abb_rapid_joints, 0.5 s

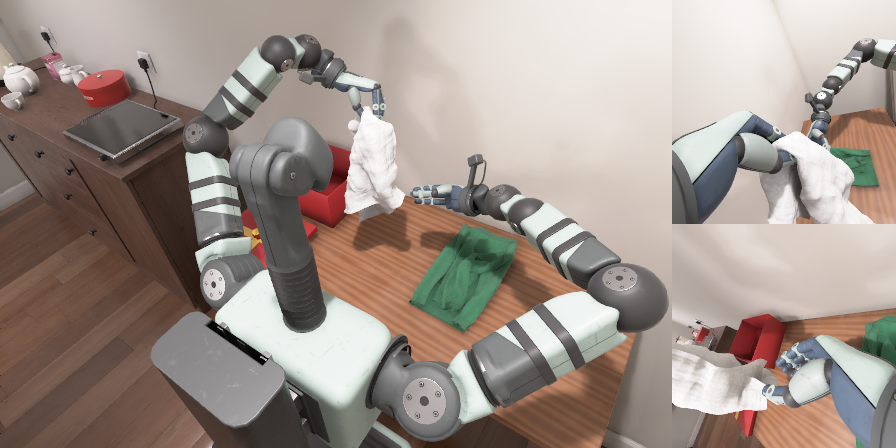R joints 124 40 59 106 2 -24 40, 477 34 237, -39 92 -8, 78 29 -55, 29, tips 13 18 105, 17 60 105, 4 60 105, -10 61 102. L joints 143 41 73 72 54 -65 -65, 469 136 395, -22 -43 -88, -58 78 -24, 0, tips 12 -30 105, 18 -44 106, 2 -42 106, -11 -40 103. Torso joints 583. Base. Camera -204 -329 863, 54 50 -67, 59 -80 -11
T_ROB_R: MoveAbsJ [123.8,39.9,59.1,106.3,2.1,-24.2,39.9], vmax, fine, tool0;
T_ROB_R: g_MoveTo 29.1;
T_ROB_R: Set_thumb [12.6,18.4,104.7];
T_ROB_R: Set_index [17.3,59.9,105.2];
T_ROB_R: Set_middle [3.8,60.2,105.3];
T_ROB_R: Set_ring [-10.4,60.6,102.4];
T_ROB_L: MoveAbsJ [142.6,40.7,73.5,72.1,54.3,-64.9,-65.1], vmax, fine, tool0;
T_ROB_L: g_MoveTo 0.1;
T_ROB_L: Set_thumb [12.2,-30.2,105.3];
T_ROB_L: Set_index [18.2,-43.8,106.0];
T_ROB_L: Set_middle [2.4,-42.0,106.4];
T_ROB_L: Set_ring [-11.3,-39.5,103.0];
Set_torso [582.6];
Set_base [0.0,0.0,0.0];

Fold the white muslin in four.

T_ROB_R: MoveAbsJ [124.0,39.0,59.5,107.6,2.2,-22.2,40.6], vmax, fine, tool0;
T_ROB_R: g_MoveTo 29.2;
T_ROB_R: Set_thumb [12.8,18.0,104.1];
T_ROB_R: Set_index [17.2,60.1,105.2];
T_ROB_R: Set_ring [-10.4,60.5,102.5];
T_ROB_L: g_MoveTo 0.0;
T_ROB_L: Set_thumb [16.9,-64.4,87.5];
T_ROB_L: Set_index [15.3,-23.3,95.5];
T_ROB_L: Set_middle [4.4,-30.8,99.9];
T_ROB_L: Set_ring [-10.9,-38.8,102.4];
Set_base [-0.1,0.0,0.0];
